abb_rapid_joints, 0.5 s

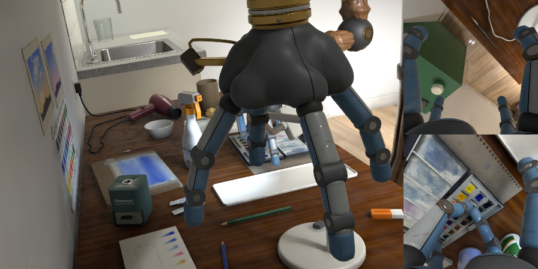R joints 8 -5 -30 106 -3 -101 23, 469 -68 36, 0 0 -100, 100 -3 0, 0, tips 0 -7 177, 116 0 177, 0 9 177, -125 0 174. L joints 2 62 69 72 -56 -99 24, 680 661 288, 0 0 -100, 0 -100 0, 195, tips 0 110 179, 110 0 179, 0 -110 179, -110 0 179. Torso joints 502. Base. Camera 848 1082 526, -17 -93 -34, -97 22 -12
T_ROB_R: MoveAbsJ [8.3,-5.0,-30.2,105.6,-2.8,-100.9,23.1], vmax, fine, tool0;
T_ROB_R: g_MoveTo 0.0;
T_ROB_R: Set_thumb [0.0,-7.3,176.9];
T_ROB_R: Set_index [115.7,0.0,176.8];
T_ROB_R: Set_middle [0.0,9.1,176.6];
T_ROB_R: Set_ring [-124.7,0.1,173.8];
T_ROB_L: MoveAbsJ [2.4,61.9,69.0,72.1,-56.5,-98.9,23.6], vmax, fine, tool0;
T_ROB_L: g_MoveTo 195.4;
T_ROB_L: Set_thumb [0.0,109.7,178.8];
T_ROB_L: Set_index [109.8,0.0,178.8];
T_ROB_L: Set_middle [0.0,-109.8,178.8];
T_ROB_L: Set_ring [-109.8,0.0,178.8];
Set_torso [501.7];
Set_base [0.0,0.0,0.0];

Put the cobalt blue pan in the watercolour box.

T_ROB_R: MoveAbsJ [8.2,-5.1,-30.2,105.3,-2.9,-100.5,23.1], vmax, fine, tool0;
T_ROB_R: Set_thumb [0.0,-8.2,174.9];
T_ROB_R: Set_index [129.6,0.0,169.8];
T_ROB_R: Set_middle [0.0,6.0,173.5];
T_ROB_R: Set_ring [-138.7,0.2,163.8];
Set_base [0.0,-0.1,0.0];
